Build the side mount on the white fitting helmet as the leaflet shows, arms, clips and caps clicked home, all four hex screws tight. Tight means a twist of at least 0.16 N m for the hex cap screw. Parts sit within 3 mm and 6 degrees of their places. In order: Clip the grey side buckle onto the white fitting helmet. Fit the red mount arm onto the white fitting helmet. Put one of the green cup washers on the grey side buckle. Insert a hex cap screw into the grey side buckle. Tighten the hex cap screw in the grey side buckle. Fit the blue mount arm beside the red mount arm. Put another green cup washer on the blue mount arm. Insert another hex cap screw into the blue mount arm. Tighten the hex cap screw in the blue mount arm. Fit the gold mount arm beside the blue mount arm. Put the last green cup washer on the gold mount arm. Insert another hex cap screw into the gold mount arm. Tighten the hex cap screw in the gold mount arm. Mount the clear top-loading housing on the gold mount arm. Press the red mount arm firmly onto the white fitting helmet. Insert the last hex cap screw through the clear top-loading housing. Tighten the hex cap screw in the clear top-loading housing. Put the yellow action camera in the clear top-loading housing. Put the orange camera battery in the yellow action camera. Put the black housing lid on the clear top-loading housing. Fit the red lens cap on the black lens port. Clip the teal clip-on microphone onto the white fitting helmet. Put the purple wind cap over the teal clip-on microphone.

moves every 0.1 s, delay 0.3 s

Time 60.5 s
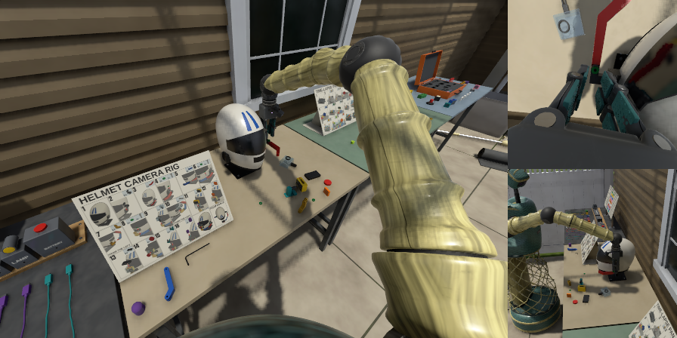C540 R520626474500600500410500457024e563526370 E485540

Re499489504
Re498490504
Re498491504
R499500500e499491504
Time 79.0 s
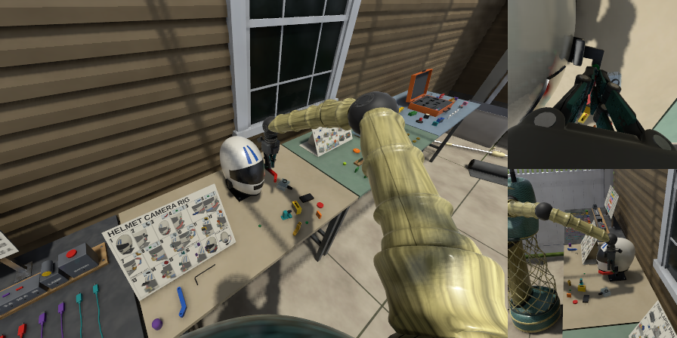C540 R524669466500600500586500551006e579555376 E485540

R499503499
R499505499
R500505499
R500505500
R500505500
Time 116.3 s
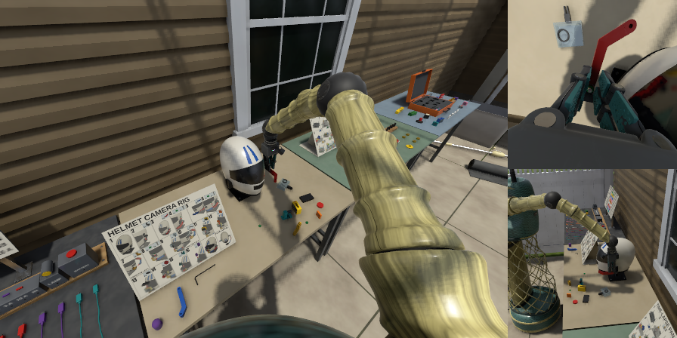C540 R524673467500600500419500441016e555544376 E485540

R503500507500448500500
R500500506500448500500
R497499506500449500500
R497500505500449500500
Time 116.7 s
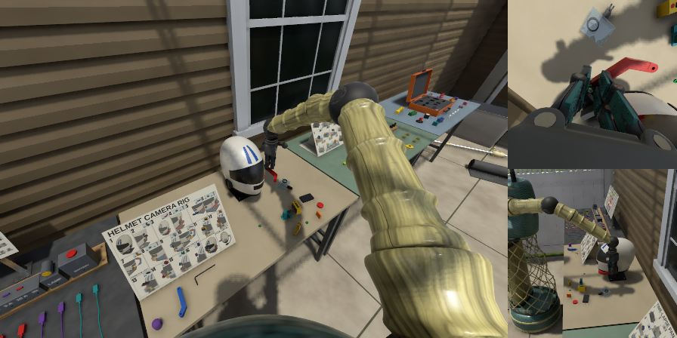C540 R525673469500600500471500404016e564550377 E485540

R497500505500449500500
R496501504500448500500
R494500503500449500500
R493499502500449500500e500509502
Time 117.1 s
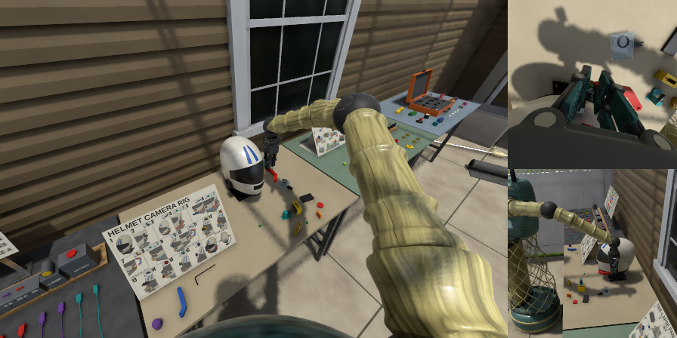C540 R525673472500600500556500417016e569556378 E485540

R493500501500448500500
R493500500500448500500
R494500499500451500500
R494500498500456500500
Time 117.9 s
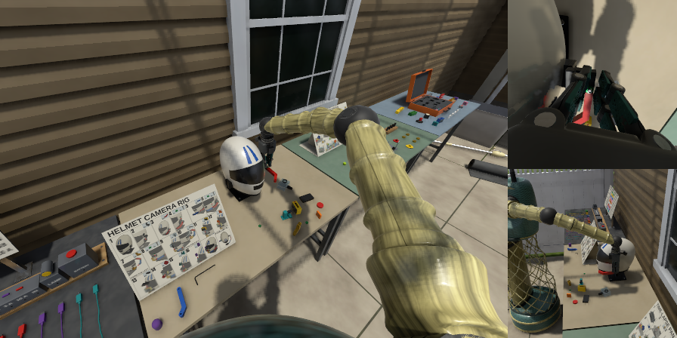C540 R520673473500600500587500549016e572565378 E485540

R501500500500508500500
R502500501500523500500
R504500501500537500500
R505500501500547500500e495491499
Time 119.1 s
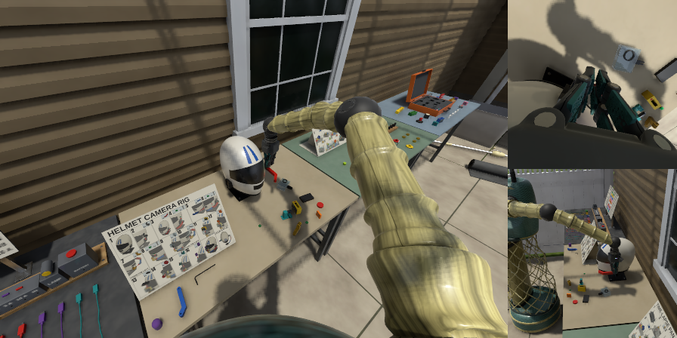C540 R524673473499600500575501434006e571559378 E485540

R500500496500531500500
R500500498500514500500
hold
hold
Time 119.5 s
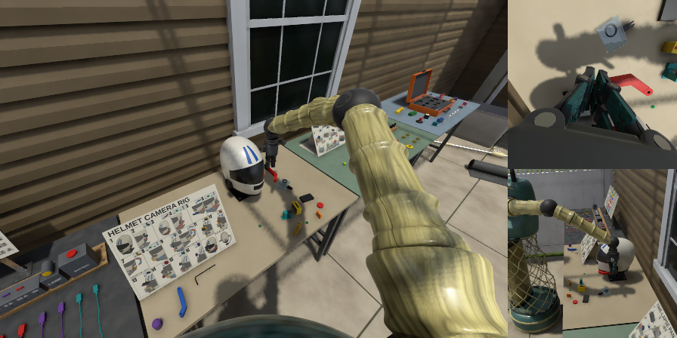C540 R525673471500600501507501400006e568553377 E485540

R499500500500501500510
hold
hold
R500500500
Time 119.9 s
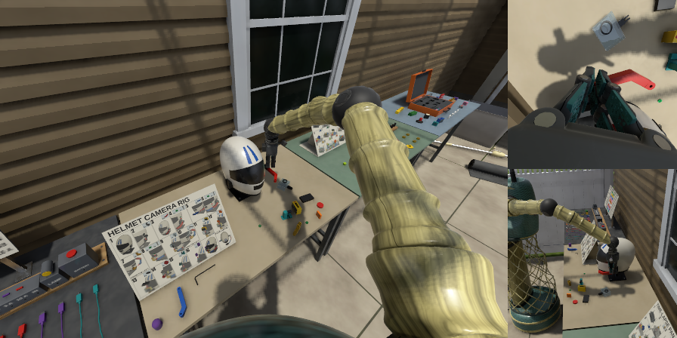C540 R525673470500600501500501400006e568552377 E485540

hold
R500497499
R500495499
R499493500
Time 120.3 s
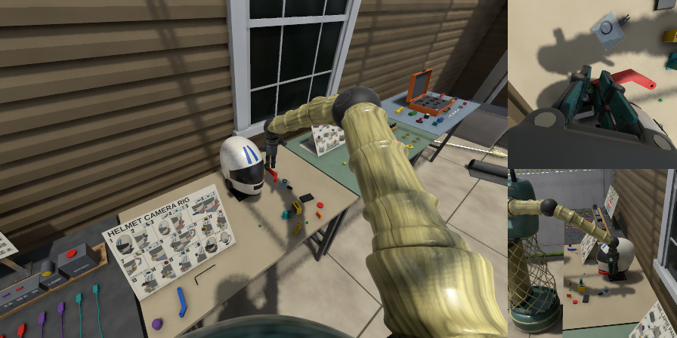C540 R525673470500600500500500400016e567552377 E485540

R500490499
R503486495500498499500
R508483489500495499500
R513481478500490500500
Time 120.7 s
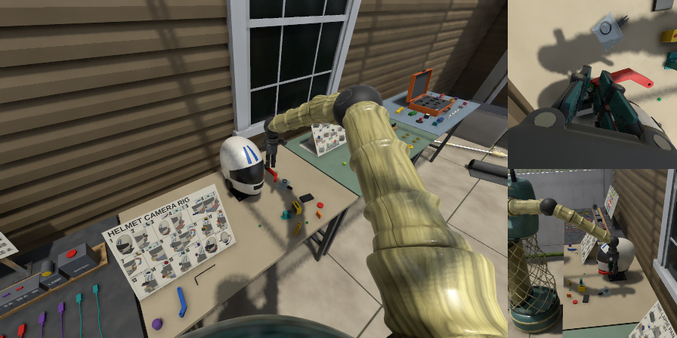C540 R525671470500600500500500400016e568551377 E485540

R517478468500485500521
R519477457500480499500
R516479449500476499500
R507483445499474499500
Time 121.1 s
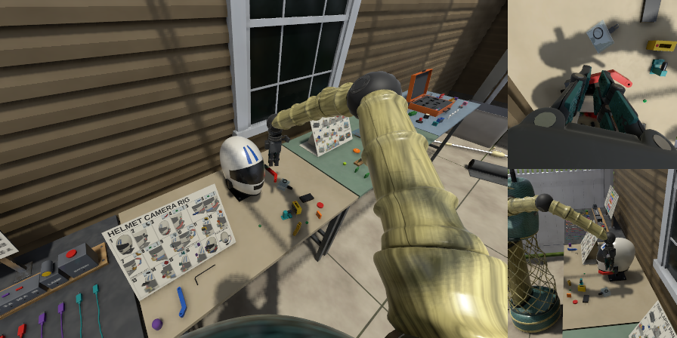C540 R529665465501600501508501400016e574543374 E485540

R498487443499473499500e523470480
R488493442499473499500e513475484
R479498443499474498500
R472503445498475498500
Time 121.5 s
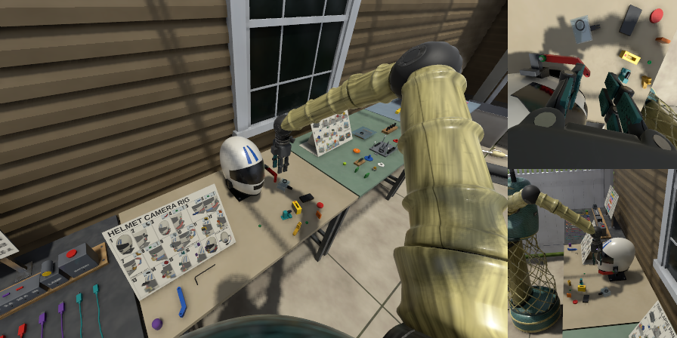C540 R534656441501600502546502411037e590527365 E485540

R467506448498477499500
R463509450498478500500
R461511453499479500500
R460513454499480500500
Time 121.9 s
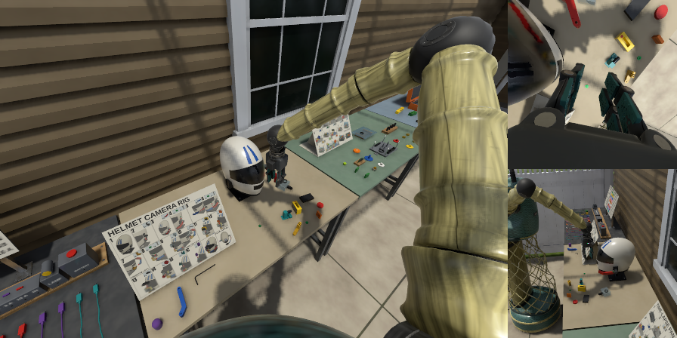C540 R526655420502600503573501432037e592517359 E485540

R459514455499482500500
R458515455499483500500
R457516456499483500500
R458517457499484500500
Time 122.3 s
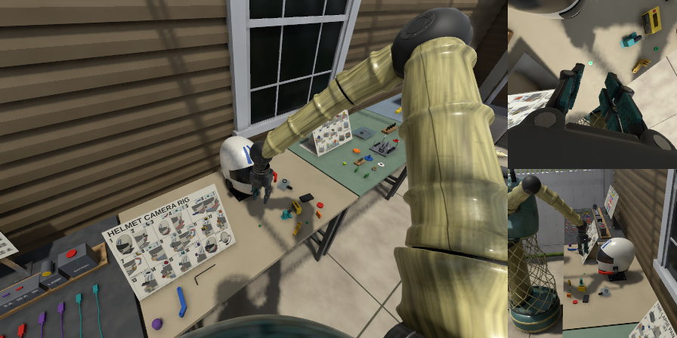C540 R507660396502600502592499462037e582514361 E485540

R458517457499484500500
R459518458499485500500
R458519457499485501500
R459518458499485501500
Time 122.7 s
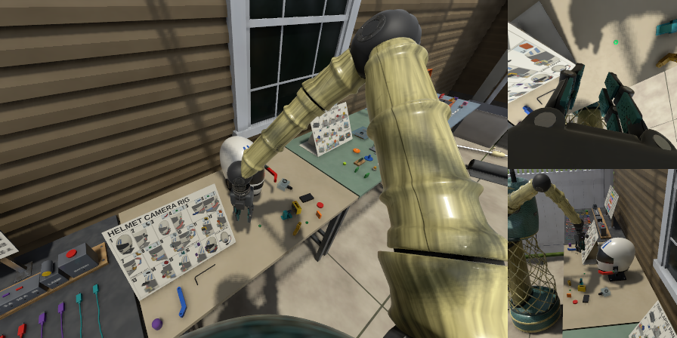C540 R489667377502600502599499486037e564515364 E485540

R459518457499486500500
R460519457500487500500
R460520455499486501500
R461520455499486501500
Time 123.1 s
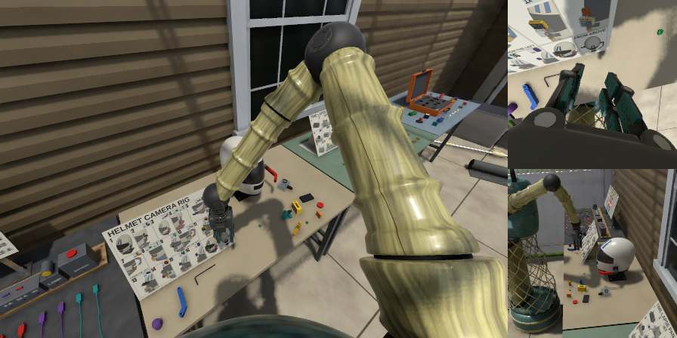C540 R471675358501600501600498509037e541519367 E485540

R462520456500487501500
R463520455500487501500
R463519455499487501500e450520487
R467517459499488501500
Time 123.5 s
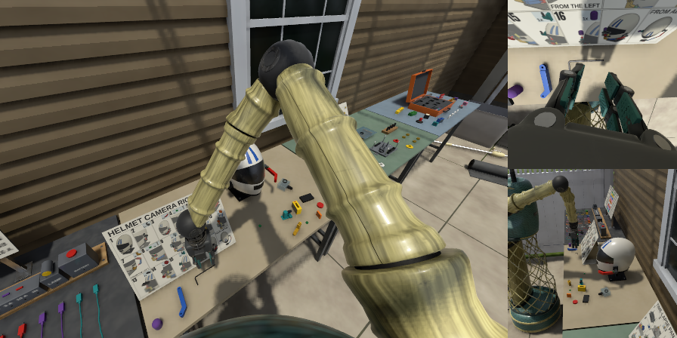C540 R453684339501600501595499530037e518526365 E485540

R473515466499490501500
R482511475500493501500e485521499
R489506485500496501500e500523507
R495503493e504516507
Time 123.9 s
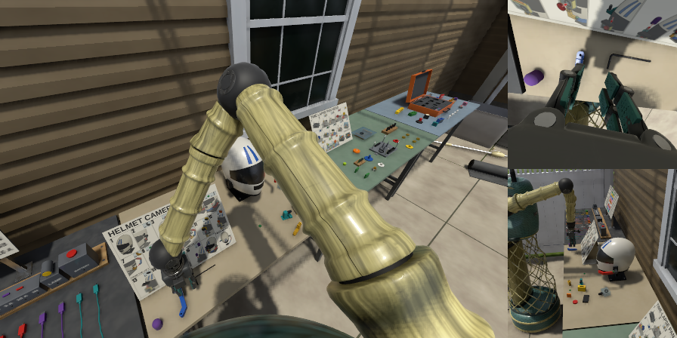C540 R438692321500600500588500547037e496535360 E485540

hold
R500500499
hold
hold
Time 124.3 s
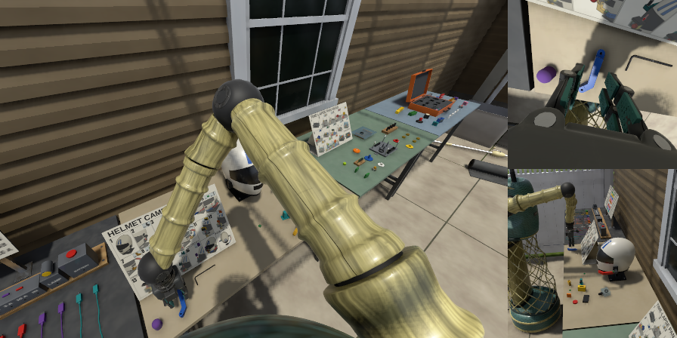C540 R434695315500600500585500552037e492544360 E485540

hold
R501500501
hold
hold
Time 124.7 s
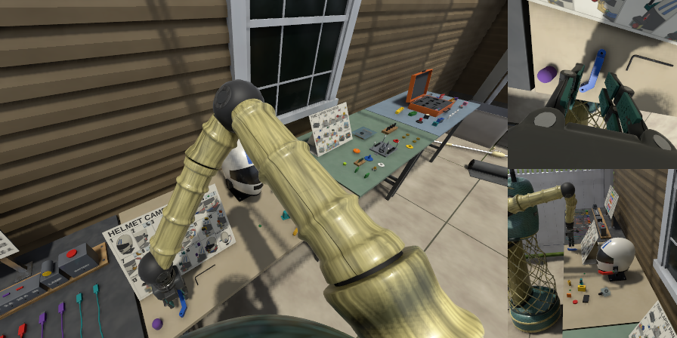C540 R434695315499600500586500552037e493544361 E485540

hold
R501503501
R501507502500500499500
R501511503
R500514503
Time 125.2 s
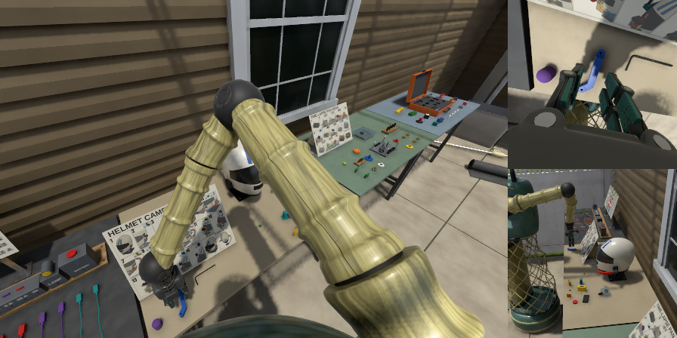C540 R434695315499600500586500552037e493544361 E485540

R500517502
R501518501
R500516500
R499513500
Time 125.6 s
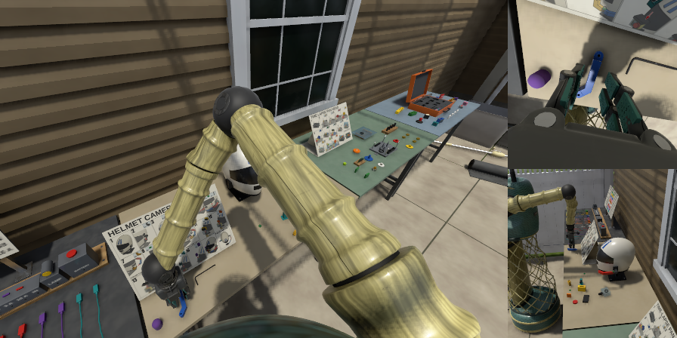C540 R434701316500600500586500552037e492547361 E485540

R500509500
R501506500
hold
hold
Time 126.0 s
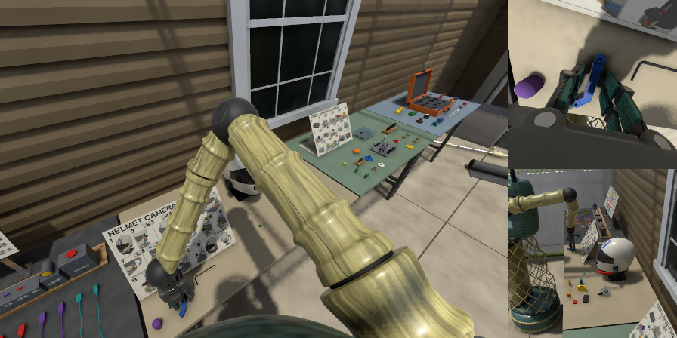C540 R434707316500600500586500552037e490553362 E485540

hold
hold
hold
R499500499
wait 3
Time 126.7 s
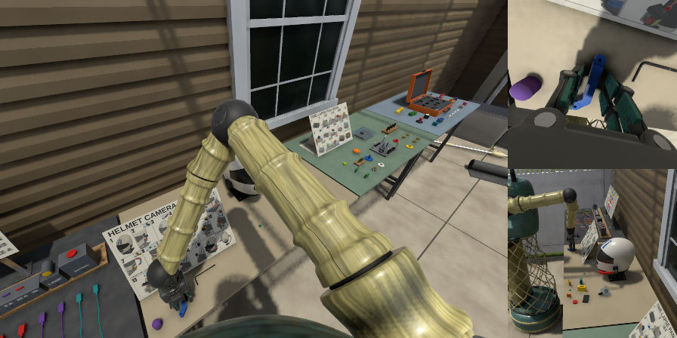C540 R435708316500600500586500552037e490555362 E485540

hold
R500501500e505507504
R500503500e509513507
R500505500e512516509
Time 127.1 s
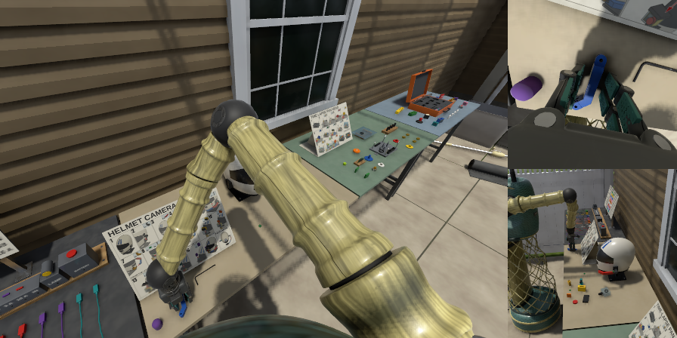C540 R434708316500600500586500552037e490555362 E485540

R500506500e509514507
R500500500e494495496
Re491491494
hold
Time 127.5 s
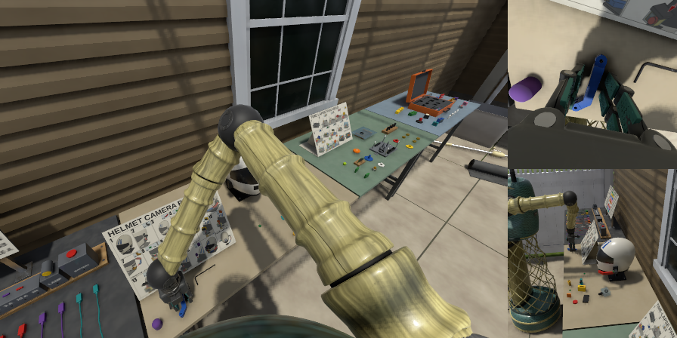C540 R434709316500600500585500552037e493559364 E485540

hold
hold
hold
R500498499
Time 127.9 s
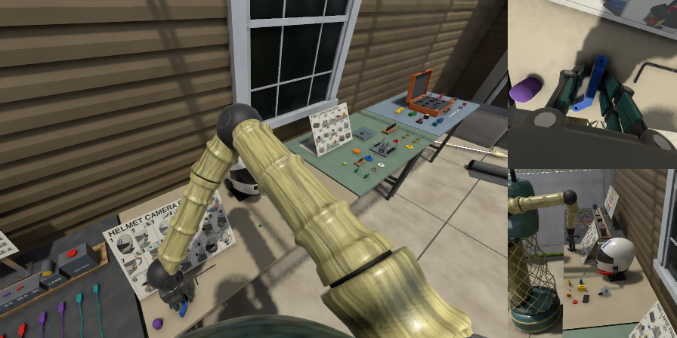C540 R435709316500600500586500552037e493558364 E485540

R500497499500500500463
R500498500
hold
hold
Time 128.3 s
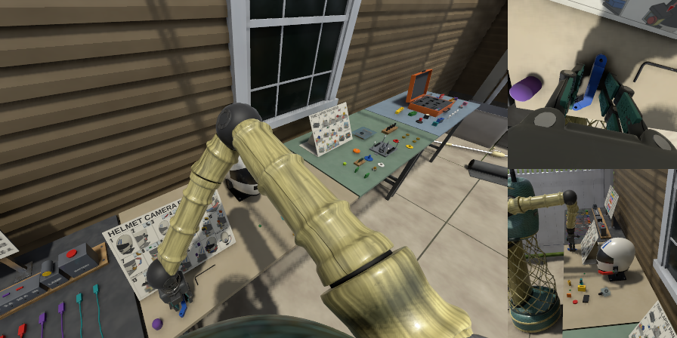C540 R435709316500600500586500552037e492558364 E485540

hold
hold
hold
R500496500
